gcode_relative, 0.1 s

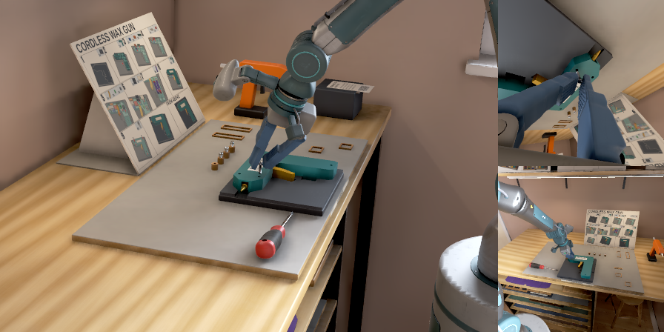R 534 -129 83, 38 -18 -91, 90 31 31, 7. Base. Camera 201 1349 628, 22 -91 -35, -97 -25 5

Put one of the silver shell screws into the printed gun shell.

G91 G1 X-0.2 Y-0.1 Z-0.7 A0.1 B-0.2 C0.2 S0.4
